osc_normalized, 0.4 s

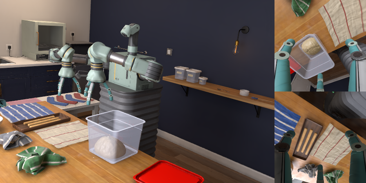R 430 -147 1109, -1 0 -100, 0 100 0, 142, tips 0 -82 147, 71 41 147, -71 41 147. L 498 236 1171, 0 0 -100, 0 -100 0, 142, tips 0 82 147, 71 -41 147, -71 -41 147. Base. Camera 1334 1316 1579, -70 -67 -25, -70 71 9

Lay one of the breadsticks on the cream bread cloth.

[-0.013, -0.007, 0.004, 0.000, 0.000, 0.000, -1.00, 0.000, 0.000, 0.000, 0.000, 0.000, 0.000, 0.000, 0.000, 0.000, -0.014, -0.007, 0.008, 0.000, 0.000, 0.000, -1.00, 0.000, 0.000, 0.000, 0.000, 0.000, 0.000, 0.000, 0.000, 0.000, 0.002, 0.005, -0.001]
